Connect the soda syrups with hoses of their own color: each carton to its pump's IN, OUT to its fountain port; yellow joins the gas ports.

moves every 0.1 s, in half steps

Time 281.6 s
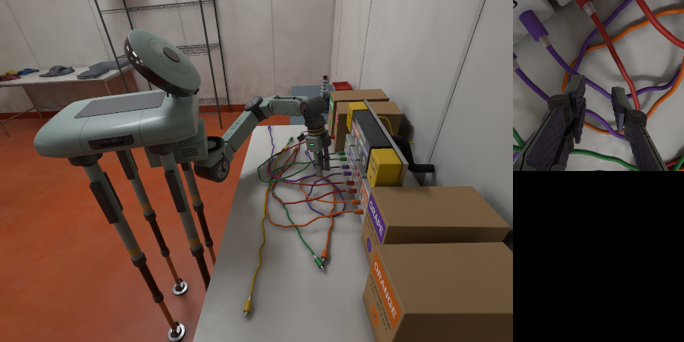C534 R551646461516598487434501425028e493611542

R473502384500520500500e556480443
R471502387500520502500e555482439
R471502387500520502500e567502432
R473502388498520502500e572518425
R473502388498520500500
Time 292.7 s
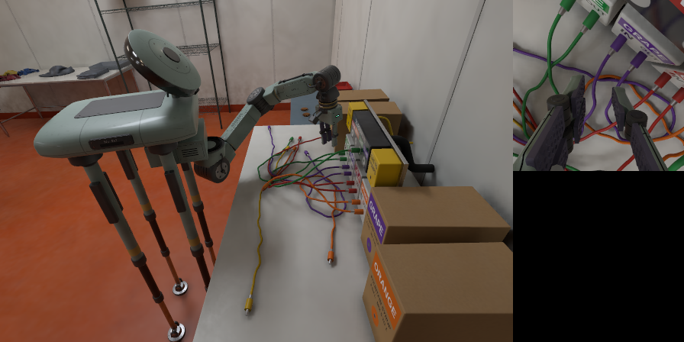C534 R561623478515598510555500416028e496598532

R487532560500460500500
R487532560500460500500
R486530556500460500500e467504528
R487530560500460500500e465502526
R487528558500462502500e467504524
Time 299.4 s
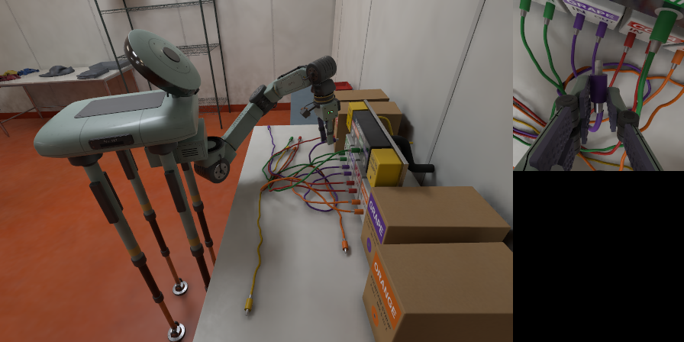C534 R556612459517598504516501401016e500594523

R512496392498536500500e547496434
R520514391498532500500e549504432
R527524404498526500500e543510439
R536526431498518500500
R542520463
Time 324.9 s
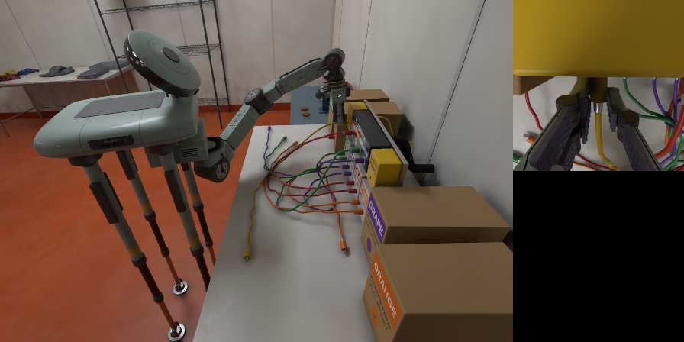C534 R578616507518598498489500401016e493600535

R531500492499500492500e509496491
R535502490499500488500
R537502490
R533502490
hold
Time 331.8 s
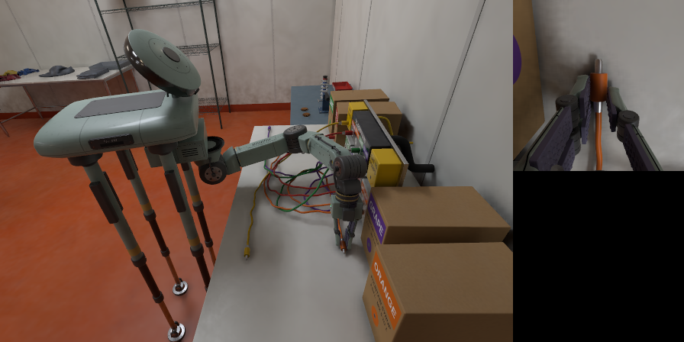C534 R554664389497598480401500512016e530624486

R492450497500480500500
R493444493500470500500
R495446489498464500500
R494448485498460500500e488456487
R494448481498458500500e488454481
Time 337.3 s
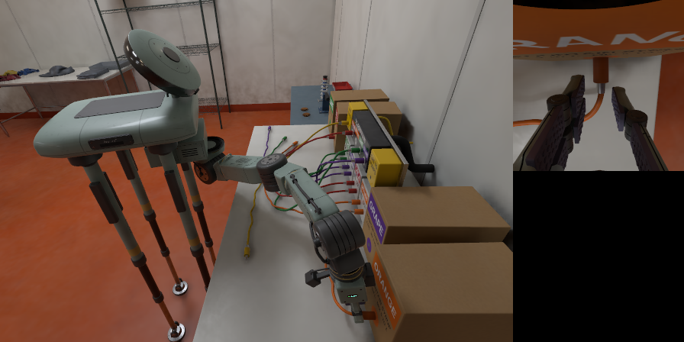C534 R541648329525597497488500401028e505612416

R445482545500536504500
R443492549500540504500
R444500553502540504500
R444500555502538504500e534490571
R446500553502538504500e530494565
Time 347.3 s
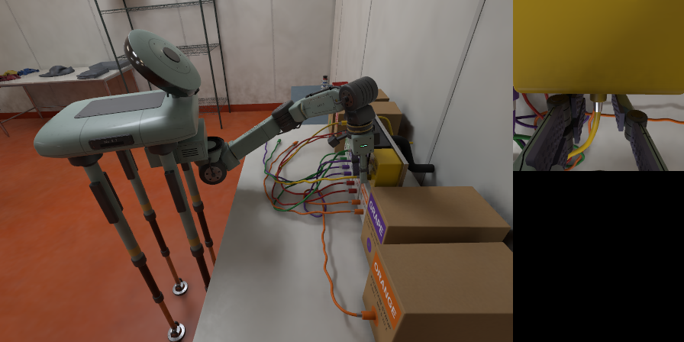C534 R568616410517598498489500401028e521597483

R472466517500496498500
R461462547500490498500
R461472577500484500500
R469488600500480502500e472494590
R474498610500480502500e469500596
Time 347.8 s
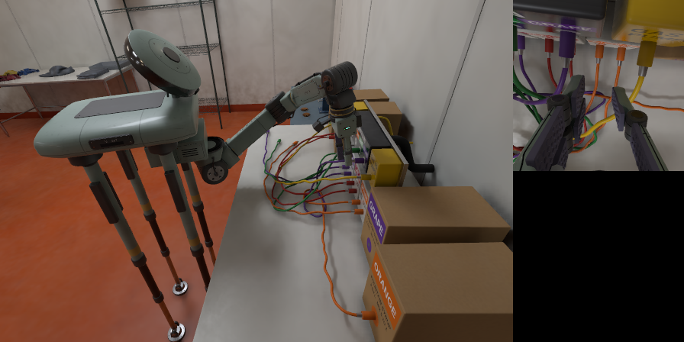C534 R560610426519598499501499400028e515593496

R479504613500480502500e467506594
R479508613500480502500e464512593
R479512611502480502500e462516587
R479514613502480502500e457520585
R481518611500480502500e455522582
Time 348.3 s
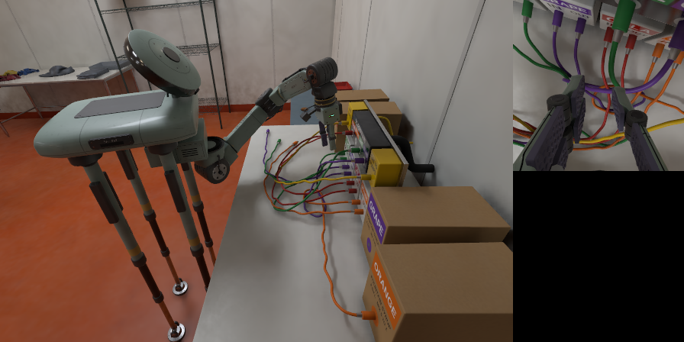C534 R554612455518598503518499402028e506596519

R480520609500480502500
R480520609500480500500e446522573
R480522609502480500500e424504571
R480524607502482502500e421502563
R478524607502482502500e430516558
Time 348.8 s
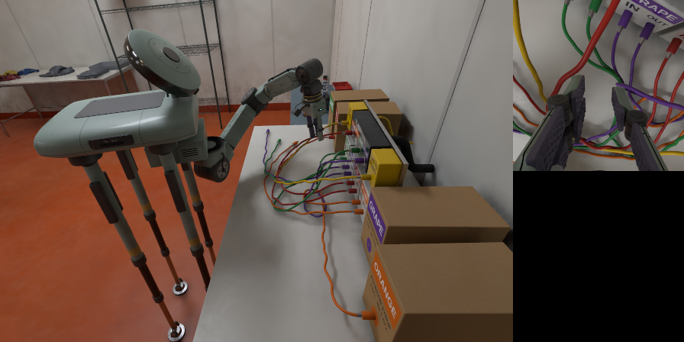C534 R549618483517598506535500406028e489600539

R478528609500480502500e424516555
R480530605500480502500e417504548
R480532605500480500500e422512543
R480534607500480500500e428524540
R482538605500480500500e423510529
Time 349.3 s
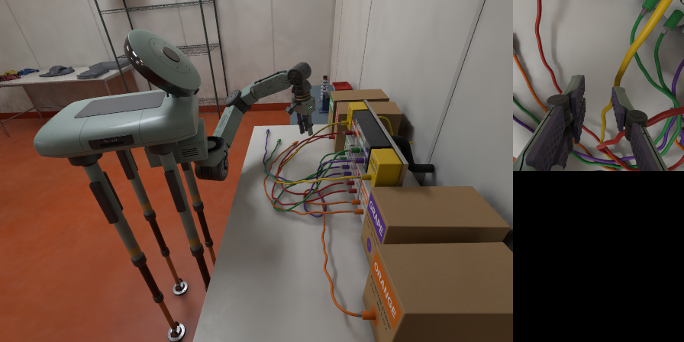C534 R544626510516598508551499414028e470605551

R482540603502480502500e424508525
R481546599502480500500e434518524
R481554597500480500500e444534525
R483558597500480500500e450538522
R483556595500482500500e452534518
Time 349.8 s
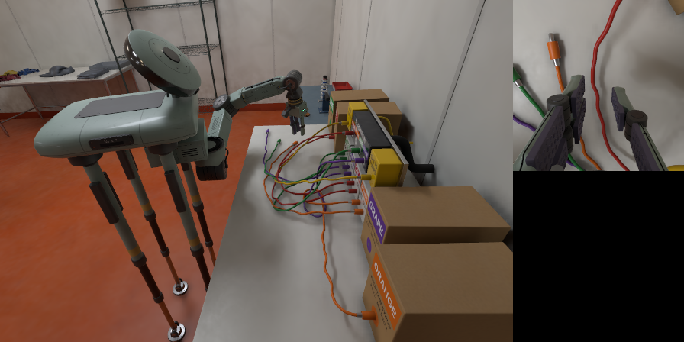C534 R539639536514598511565499424028e453611558

R484554588502482500500e447510508
R484552584502482500500e450502504
R486542570502486500500e464508504
R490532550500492500500e476514505
R495518525e490510503
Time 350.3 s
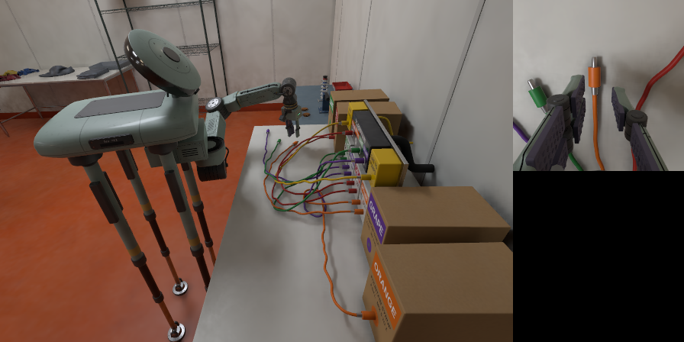C534 R536650554512598513574500432028e443614559

R497506508
hold
hold
R500518500
R498536500
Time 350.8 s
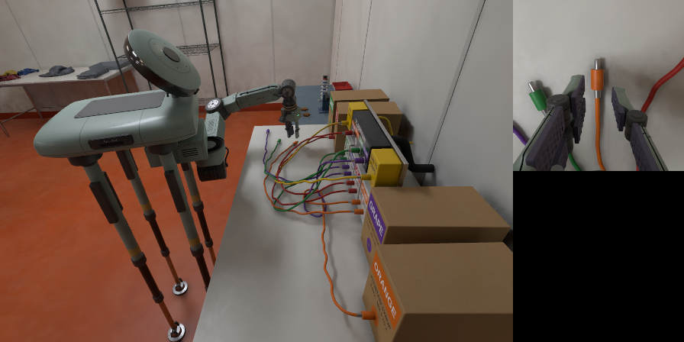C534 R535653554512598513573500432028e442616560

R498552500500498500500
R498556500
R500548500
R500532498e496510502
R500514500
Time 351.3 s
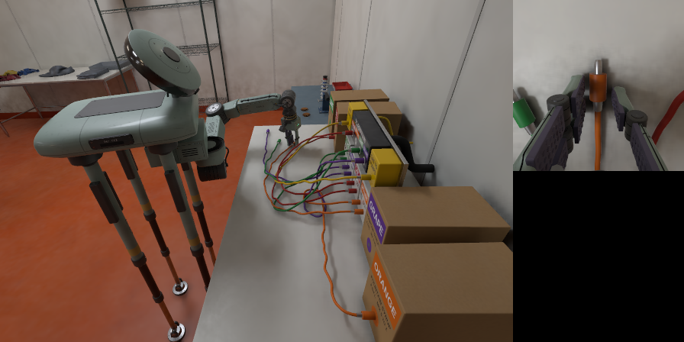C534 R535664554512598513574500433028e441622561

hold
hold
R500502500500500500472
hold
hold
hold
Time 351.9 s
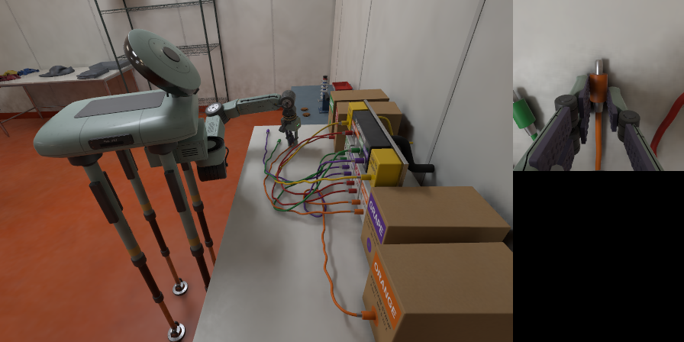C534 R535664554512598513574500433017e440622561

hold
hold
hold
hold
hold
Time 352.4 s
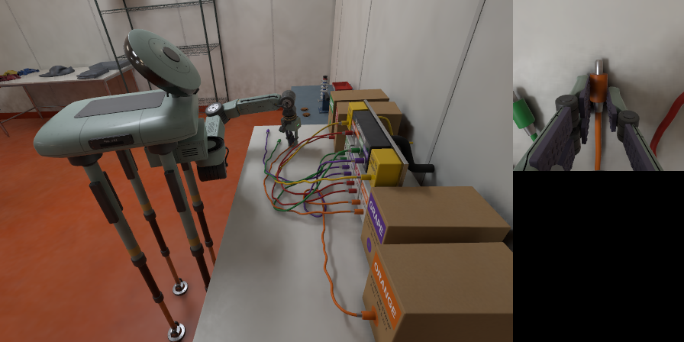C534 R535664554512598513574500433016e440622561

hold
R500496500
R500476498500504500500
R502448496500510500500
R506420481500520500500
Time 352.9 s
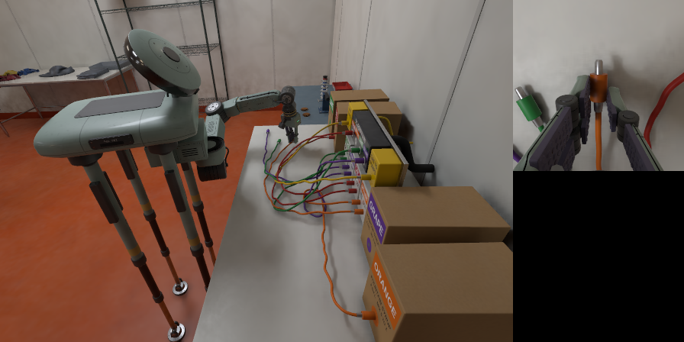C534 R535657553513598513571500429016e441620561

R512406462500530502500e523456487
R518404444500536502500e532452484
R522408431500536500500e540454483
R525418423500534500500e546460483
R527424416500534500500e552462480
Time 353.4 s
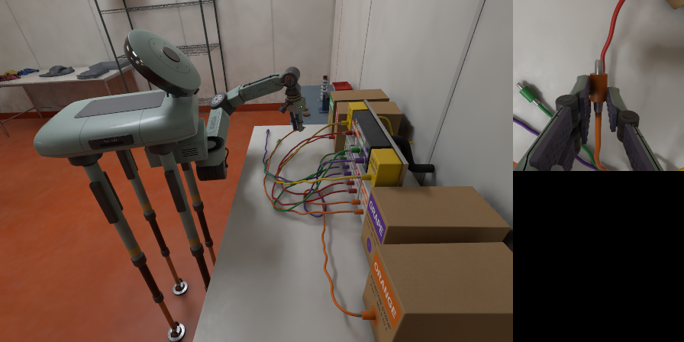C534 R540634537516598509546500411016e449609557

R530430410500534500500e558464477
R529436406498532500500e560466475
R531444402498530500500e563466471
R531452400500530500500e565468466
R534456395500530500500e568468462
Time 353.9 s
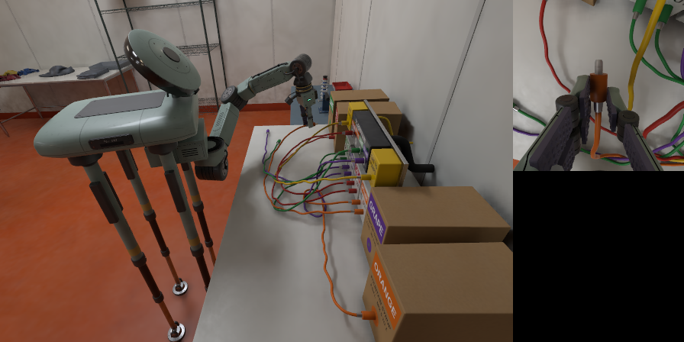C534 R548619512517598504519501402016e465600550

R534462393500528500500e568470458
R534468393500526500500e567472454
R534474391498524498500e565476450
R536482389498522498500e566478446
R538494389500520500500e570488446
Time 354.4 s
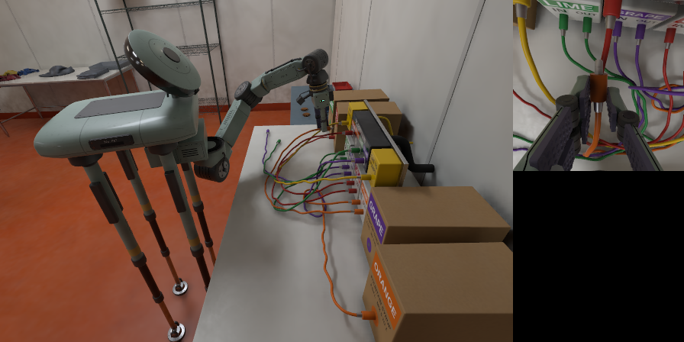C534 R557612484518598500498500400016e483592537

R543506398500516500500e585512448
R550514408498514498500
R551522438
R545522469500504498500
R527514491
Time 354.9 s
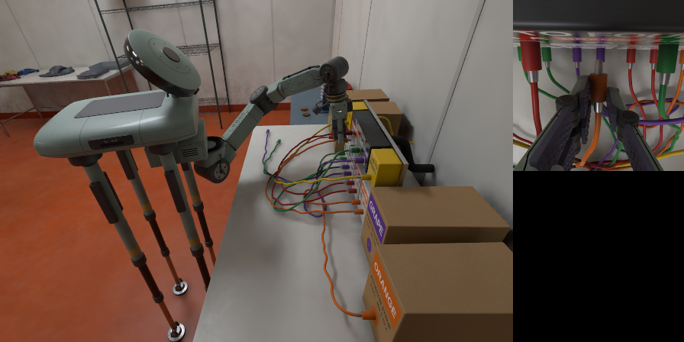C534 R569616467518598498489500401016e500595526

hold
R500500502500500500500
hold
R502502500
R508500499
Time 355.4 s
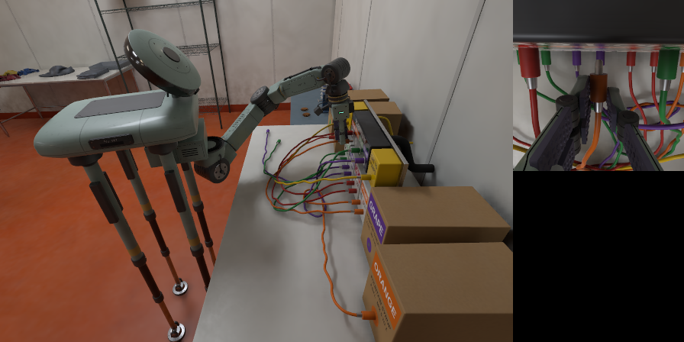C534 R569617467518598498489500401016e500596525

R514500498
R522500497
R526500497500500498500
R526500497500500496500
R526500497499500494500
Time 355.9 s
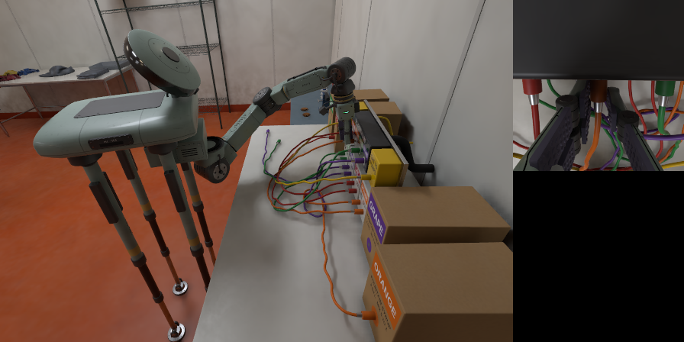C534 R574616467518598498489500401016e503596522

R532502494499500490500
R536502494497498488500
R538502494497498488500
R534502494
hold
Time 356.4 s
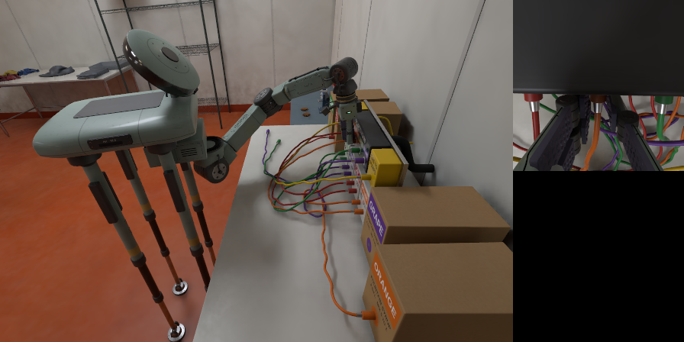C534 R575616466518598499489501401016e505597521

hold
R520500498497500492500
R508500499498502496500e493494505
R502500500500502498500
R498500500500502500500
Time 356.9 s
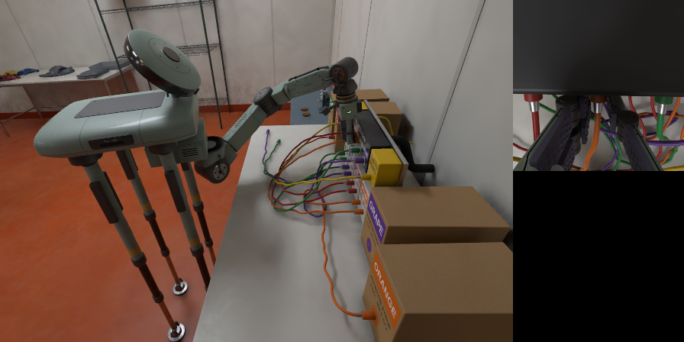C534 R576616466518598498489500401016e504596521

hold
hold
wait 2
R500500500500500500512
hold
R500500500
